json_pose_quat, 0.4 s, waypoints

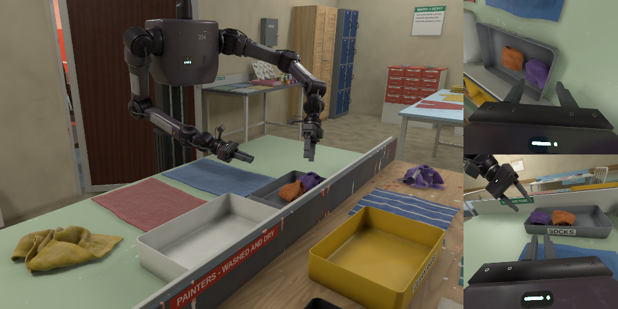R 461 45 101, 83 50 -24, 50 -86 -6, 12. L 616 218 116, 29 -38 -88, -33 82 -47, 64. Base. Camera 1482 -823 562, -76 58 -31, 61 80 0
{"right": {"position": [0.461, 0.045, 0.101], "rotation": [0.182, -0.766, -0.186, -0.588], "gripper": 0.012}, "left": {"position": [0.616, 0.218, 0.116], "rotation": [0.103, -0.201, 0.948, -0.225], "gripper": 0.064}, "base": [0.000, 0.000, 0.000]}

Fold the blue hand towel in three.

{"right": {"position": [0.461, 0.044, 0.101]}, "left": {"position": [0.616, 0.217, 0.116], "rotation": [0.104, -0.200, 0.948, -0.224]}, "base": [-0.026, -0.093, 0.193]}
